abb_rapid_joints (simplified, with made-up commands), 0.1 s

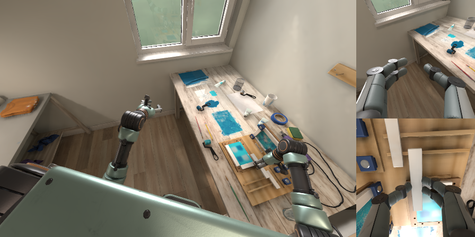R joints 7 28 88 29 -96 -120, 449 -400 70, -1 3 -100, -49 87 3, 18, tips 0 -15 145, 12 19 146, -12 19 146. L joints -5 8 128 0 -63 88, 559 271 295, 87 6 -49, -3 -98 -17, 34, tips 0 26 145, 12 -25 146, -12 -25 146. Torso joints 812. Base. Head 14 52. Camera 125 17 787, 60 15 -79, 24 -97 0
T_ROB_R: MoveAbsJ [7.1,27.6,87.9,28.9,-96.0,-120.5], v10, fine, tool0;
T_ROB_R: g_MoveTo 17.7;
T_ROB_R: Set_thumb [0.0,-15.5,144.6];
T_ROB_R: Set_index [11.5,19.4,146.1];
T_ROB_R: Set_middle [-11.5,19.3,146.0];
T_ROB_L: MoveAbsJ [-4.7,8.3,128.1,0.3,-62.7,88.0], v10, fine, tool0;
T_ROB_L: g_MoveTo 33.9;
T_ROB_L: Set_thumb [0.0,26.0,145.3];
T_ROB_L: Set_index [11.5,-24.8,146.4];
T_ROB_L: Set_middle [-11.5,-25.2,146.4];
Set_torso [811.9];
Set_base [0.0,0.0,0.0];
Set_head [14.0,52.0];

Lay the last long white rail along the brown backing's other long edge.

T_ROB_R: MoveAbsJ [17.2,20.8,77.5,21.9,-96.5,-123.9], v500, fine, tool0;
T_ROB_R: g_MoveTo 3.0;
T_ROB_R: Set_thumb [0.0,7.5,132.6];
T_ROB_R: Set_index [11.5,-2.2,137.5];
T_ROB_R: Set_middle [-11.5,-2.2,137.4];
T_ROB_L: MoveAbsJ [-4.8,8.3,128.3,0.3,-62.7,88.0], v10, fine, tool0;
T_ROB_L: g_MoveTo 34.2;
T_ROB_L: Set_thumb [0.0,26.3,145.2];
T_ROB_L: Set_index [11.5,-25.5,146.4];
T_ROB_L: Set_middle [-11.5,-25.5,146.9];
